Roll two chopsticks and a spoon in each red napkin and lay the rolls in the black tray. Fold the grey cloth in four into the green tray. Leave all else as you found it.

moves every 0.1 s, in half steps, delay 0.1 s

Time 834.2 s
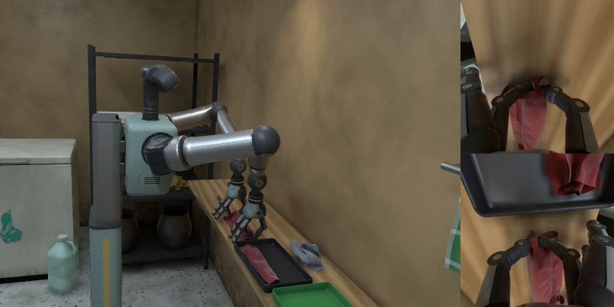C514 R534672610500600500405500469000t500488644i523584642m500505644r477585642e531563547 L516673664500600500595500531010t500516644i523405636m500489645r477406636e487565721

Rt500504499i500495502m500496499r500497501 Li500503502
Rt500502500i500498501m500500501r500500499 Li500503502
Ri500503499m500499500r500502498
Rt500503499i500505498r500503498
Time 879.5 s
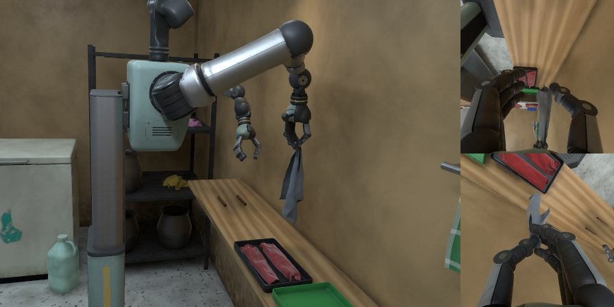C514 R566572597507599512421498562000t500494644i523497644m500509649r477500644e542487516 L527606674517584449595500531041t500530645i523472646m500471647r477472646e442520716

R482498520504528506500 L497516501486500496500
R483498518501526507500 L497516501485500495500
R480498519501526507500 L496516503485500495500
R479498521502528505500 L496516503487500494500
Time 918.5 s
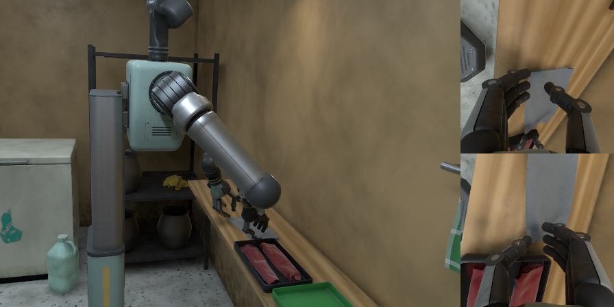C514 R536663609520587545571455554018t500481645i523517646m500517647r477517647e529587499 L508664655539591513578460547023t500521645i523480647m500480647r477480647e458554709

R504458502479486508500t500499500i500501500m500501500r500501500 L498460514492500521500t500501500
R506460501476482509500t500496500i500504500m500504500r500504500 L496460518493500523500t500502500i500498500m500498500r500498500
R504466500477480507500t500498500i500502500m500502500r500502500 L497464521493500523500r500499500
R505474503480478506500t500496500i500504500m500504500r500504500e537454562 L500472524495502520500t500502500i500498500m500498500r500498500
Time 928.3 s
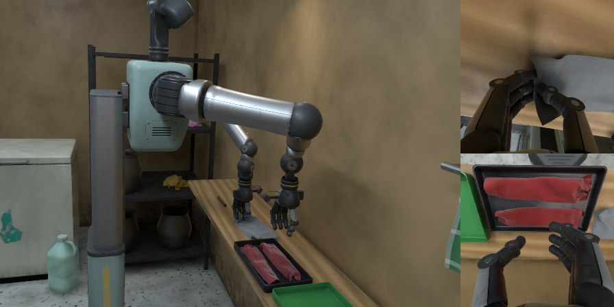C514 R558640563500600500461500592039t500471645i523528647m500527647r477527647e550539496 L524672658500600500547500412001t500507642i523492645m500489646r477492645e484549696

L501482498m500504499r500501500
L499482497t500496499i500502500m500505499r500502500
L497482496
L499484497r500502499
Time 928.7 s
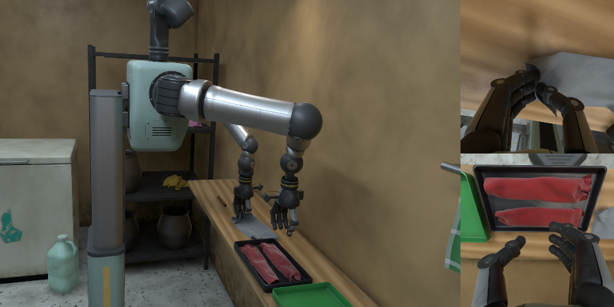C514 R558640563500600500461500592039t500471645i523528647m500527647r477527647e550539496 L524668658500600500547500412000t500507643i523494645m500489646r477493645e483546697

L498490499t500495498i500502499m500506498
L498496499
Lr500501500
hold
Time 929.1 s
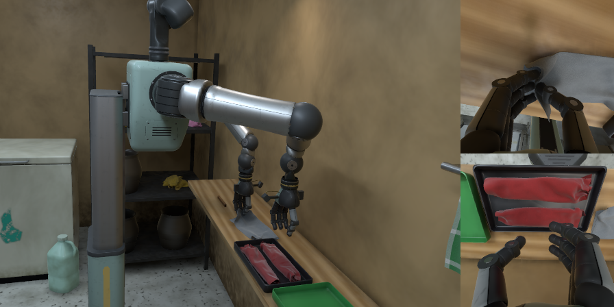C514 R558640563500600500461500592039t500471645i523528647m500527647r477527647e550539496 L524666658500600500547500412000t500506643i523495645m500489647r477495645e483545697

hold
Lm500507498
hold
hold
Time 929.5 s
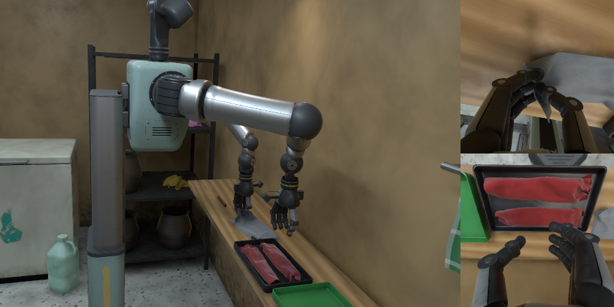C514 R558640563500600500461500592039t500471645i523528647m500527647r477527647e550539496 L525666658500600500547500412000t500506643i523496644m500489647r477495645e483545697

hold
hold
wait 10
L499508497
L500514496
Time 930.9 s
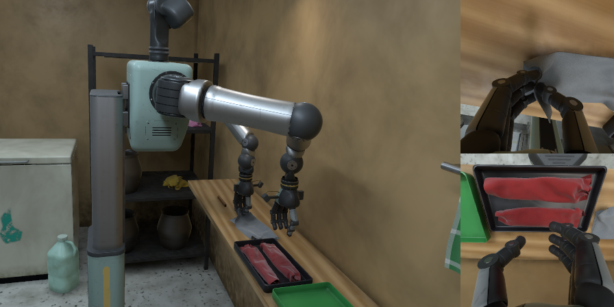C514 R558640563500600500461500592039t500471645i523528647m500527647r477527647e550539496 L525666658500600500547500412000t500506643i523496644m500489647r477495645e483546697

L501518494
L503518493
L503516495
L500512496
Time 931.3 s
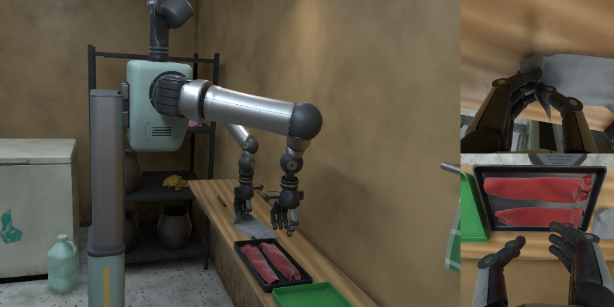C514 R558640563500600500461500592039t500471645i523528647m500527647r477527647e550539496 L525669657500600500547500412000t500506643i523496644m500489647r477495645e485548695

Lt500498500i500499501m500505498r500499501
Lt500503501i500496502m500502499r500496501
Lt500508502i500492502m500498499r500492501
L497500501t500509502r500493501
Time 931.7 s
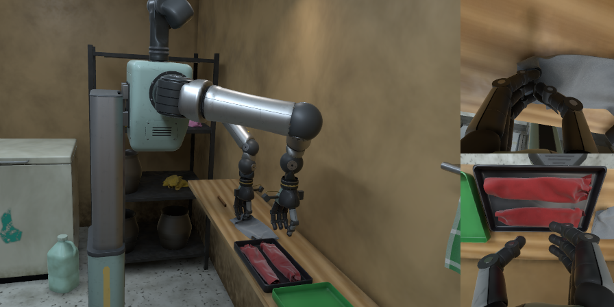C514 R558640563500600500461500592039t500471645i523528647m500527647r477527647e550539496 L525671656500600500547500412000t500507643i523494645m500489647r477494645e485549695

hold
Lt500503501
Lt500504500i500496500m500497500r500497500
Lt500503500
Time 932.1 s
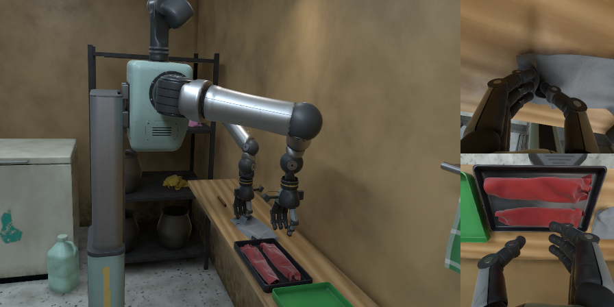C514 R558640563500600500461500592039t500471645i523528647m500527647r477527647e550539496 L525671656500600500547500412010t500514645i523488647m500487646r477487646e485549695

hold
Lt500502500m500498500r500498500
L497500501t500503500i500497500m500497500r500497500
hold
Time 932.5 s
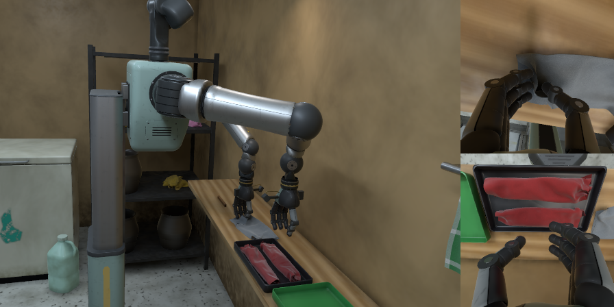C514 R558640563500600500461500592039t500471645i523528647m500527647r477527647e550539496 L525671656500600500547500412016t500517645i523484647m500484646r477485646e485549695

hold
L498500499t500502500i500498500m500498500r500498500
Lt500503500i500497500m500497500r500497500
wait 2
L498500499t500502500i500499500m500498500r500498500
Lt500503500i500497500m500497500r500497500
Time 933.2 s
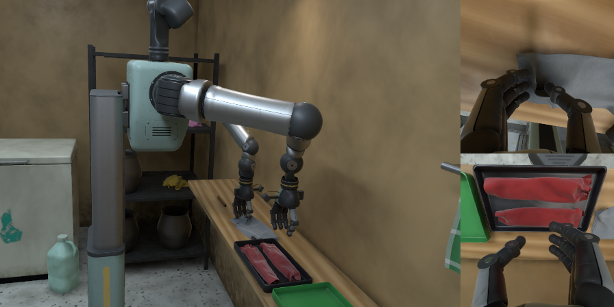C514 R558640563500600500461500592039t500471645i523528647m500527647r477527647e550539496 L525670656500600500547500412025t500522645i523479647m500480646r477480646e485548695

L499500502i500498500
hold
L498500499t500502500i500498500m500499500r500498500
Lt500503500i500497500m500498500r500497500
L498500499m500498500
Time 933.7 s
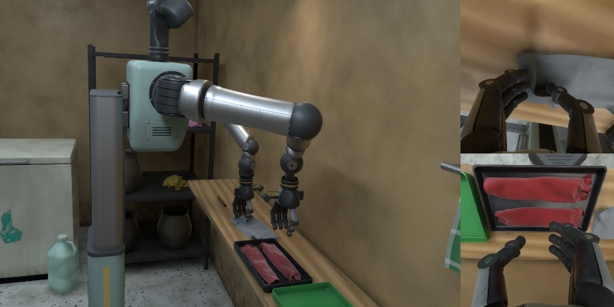C514 R558640563500600500461500592039t500471645i523528647m500527647r477527647e550539496 L525670657500600500547500412031t500525645i523476647m500476646r477476646e485548695

L498500499
L498500499t500502500i500499500m500498500r500499500
L498500499t500503500i500497500m500497500r500497500
L498498499t500502500i500498500m500498500r500498500
Lt500504500i500496500m500496500r500496500
L498498499t500502500i500499500m500499500r500499500
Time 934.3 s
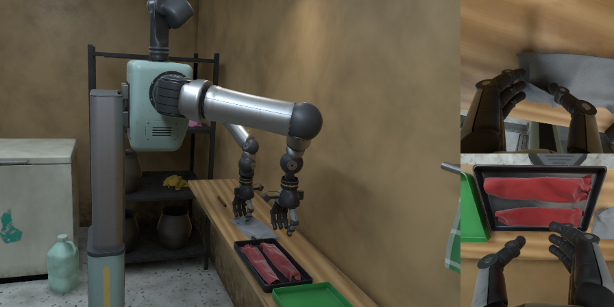C514 R558640563500600500461500592039t500471645i523528647m500527647r477527647e550539496 L525669657500600500547500412038t500529645i523473647m500473647r477473646e485548695

Lt500504500i500496500m500496500r500496500
L498498499t500501500i500499500m500499500r500499500
Lt500504500i500495500m500495500r500496500
L498498499t500502500i500499500m500499500r500499500
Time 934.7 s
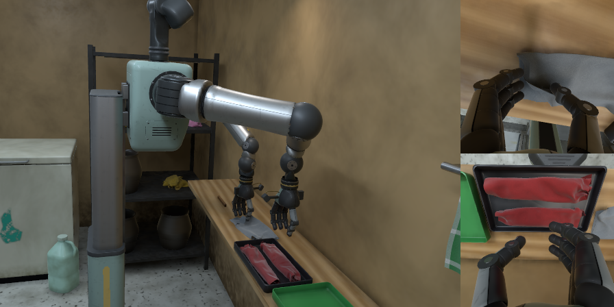C514 R558640563500600500461500592039t500471645i523528647m500527647r477527647e550539496 L525669656500600500547500412044t500532645i523470647m500470647r477470646e484548695

Lt500505500i500496500m500496500r500496500
Lt500507500i500494500m500494500r500493500
Lr500494500
hold
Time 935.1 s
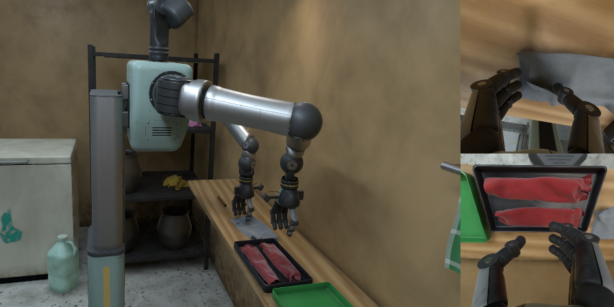C514 R558640563500600500461500592039t500471645i523528647m500527647r477527647e550539496 L525669656500600500547500412056t500538645i523464647m500464647r477464647e484547696

hold
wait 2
L500506504
L500510509
L498512510
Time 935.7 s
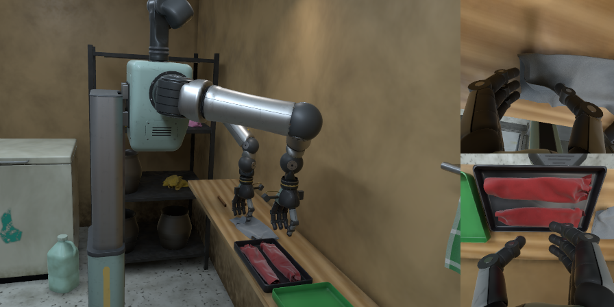C514 R558640563500600500461500592039t500471645i523528647m500527647r477527647e550539496 L525669657500600500547500412059t500540645i523463647m500463647r477463646e484548696

L497510512
L492506512
L489502510
L484502510
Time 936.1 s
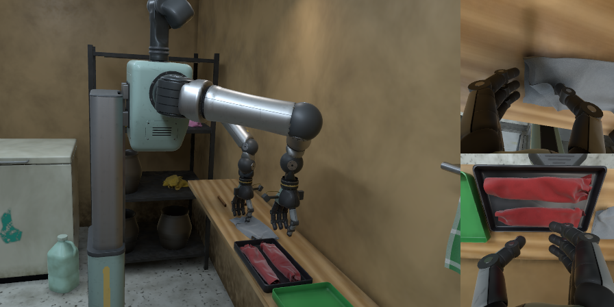C514 R558640563500600500461500592039t500471645i523528647m500527647r477527647e550539496 L524671660500600500547500412059t500540645i523463647m500463647r477463646e483548696

L481502508
L474502508
L470500508
L470500508
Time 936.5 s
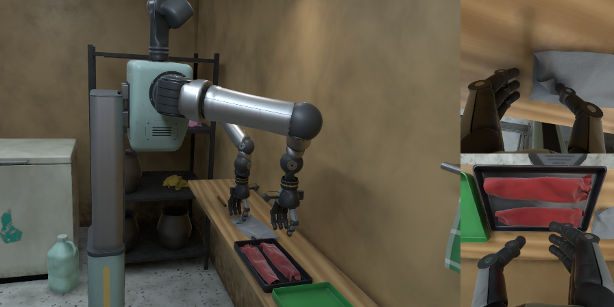C514 R558640563500600500461500592039t500471645i523528647m500527647r477527647e550539496 L520671662500600500547500412059t500540645i523463647m500463647r477463646e480548699

L468502507
L467502504
L464502505
L465502503
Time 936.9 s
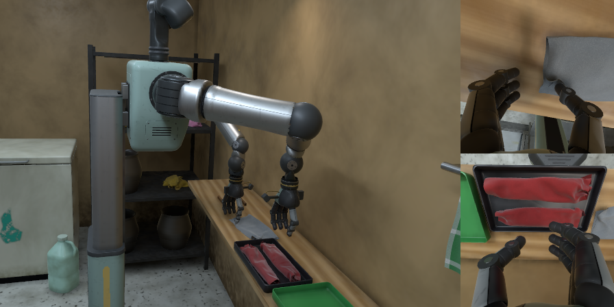C514 R558640563500600500461500592039t500471645i523528647m500527647r477527647e550539496 L512671663500600500547500412059t500540645i523463647m500463647r477463646e474547703

L467502504
L471500504e473504514
L474500503e472508513
L476502504
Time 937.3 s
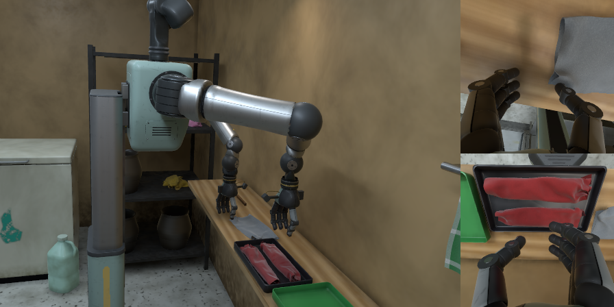C514 R558640563500600500461500592039t500471645i523528647m500527647r477527647e550539496 L506671665500600500547500412059t500540645i523463647m500463647r477463646e469548706

L481500502
R498502499 L486486502
L490472502
L496478500
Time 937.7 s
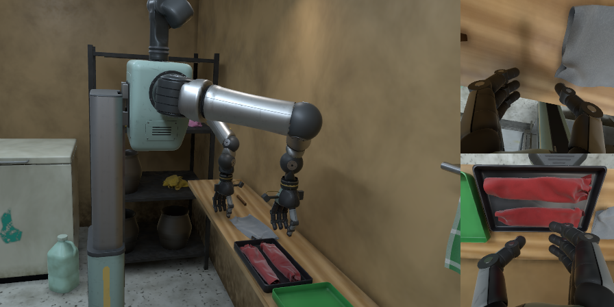C514 R558641563500600500461500592039t500471645i523528647m500527647r477527647e550539496 L503669665500600500547500412059t500540645i523463647m500463647r477463646e466548707

hold
hold
L498502499
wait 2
L524498487t500499500i500501500m500501500r500501500
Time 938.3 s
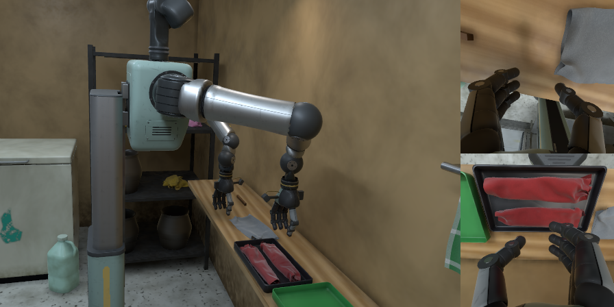C514 R558641563500600500461500592039t500471645i523528647m500527647r477527647e550539496 L503667665500600500547500412059t500540645i523463647m500463647r477463646e465546708

L552494478t500495500i500502500m500502500r500502500
L566492474t500499500m500501500r500501500
L566494474t500496500i500504500m500504500r500504500
L554502479i500501500m500501500r500501500
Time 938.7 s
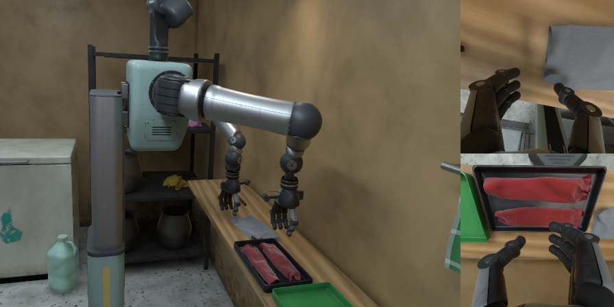C514 R558641563500600500461500592039t500471645i523528647m500527647r477527647e550539496 L514665661500600500547500412056t500537645i523464647m500464647r477464646e475547702

L540512486t500494499i500503500m500503500r500503500
L528518491500502500500t500498500i500503500
L523518493501504498500t500499500i500501500m500501500r500501500
L513512495t500495500i500503500m500503500r500503500
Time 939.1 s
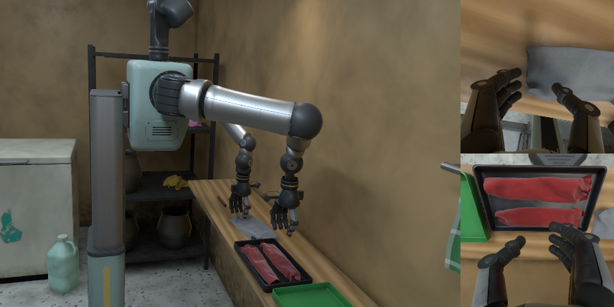C514 R558640563500600500461500592039t500471645i523528647m500527647r477527647e550539496 L523668658500600500546500411050t500534645i523467647m500466647r477466647e481549697

Lt500499500i500502500
Lt500497500i500503500
Lt500501500i500501500
hold
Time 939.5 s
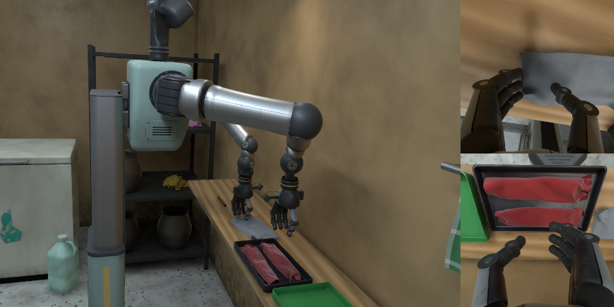C514 R558641563500600500461500592039t500471645i523528647m500527647r477527647e550539496 L524669658500600500545500411046t500532645i523469647m500469647r477468647e482549697

hold
L498506499
L498512499
L498516499
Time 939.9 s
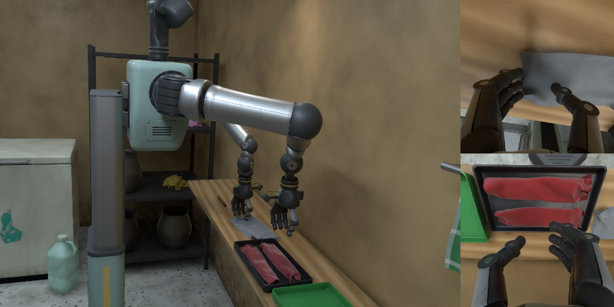C514 R558640563500600500461500592039t500471645i523528647m500527647r477527647e550539496 L524669658501600500545500411046t500532645i523469647m500469647r477469647e482550697

L498518499
L498518499
L498514499
L498508499
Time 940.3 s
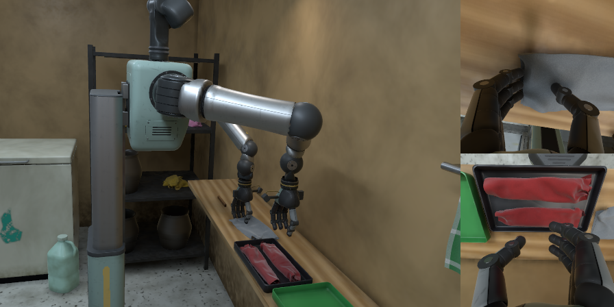C514 R558640563500600500461500592039t500471645i523528647m500527647r477527647e550539496 L524673658500600500545500411046t500532645i523469647m500469647r477469646e482552696

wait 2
L499506497t500499500i500501500m500502500r500501500
Lt500497500i500502500
L500506496t500494499i500504499m500503499r500503499
L500506496t500490498i500506499m500505499r500506499
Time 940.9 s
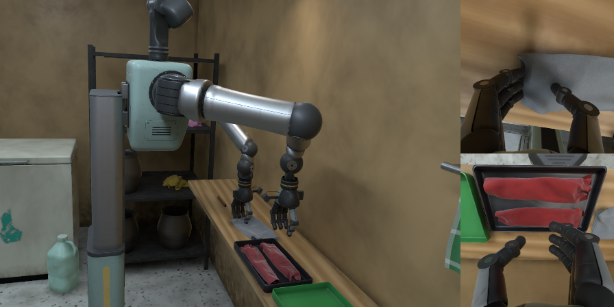C514 R558641563500600500461500592039t500471645i523528647m500527647r477527647e550539496 L524673658501600500545500411045t500532645i523470647m500470647r477469646e482552696

L500506496i500506499m500505499
L500504496t500492499m500505500r500505500
L500504496t500494499i500504500m500504500r500504500
L500504496t500495499i500504500m500504500r500504500
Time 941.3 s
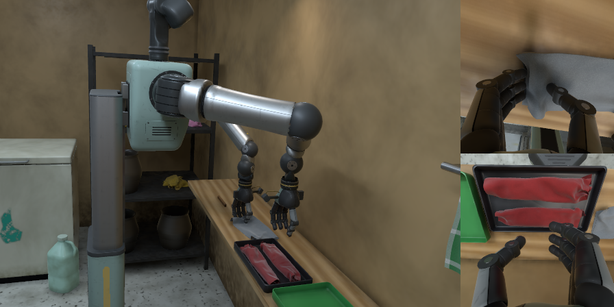C514 R558641563500600500461500592039t500471645i523528647m500527647r477527647e550539496 L525673657501600500545500411031t500524643i523476646m500475646r477474645e483552695

L501504494t500495499i500504500m500504500r500505500
L501504494i500504500m500504500
L501504494t500496500m500504500r500504500
L501504494t500496500i500503500m500504500r500504500
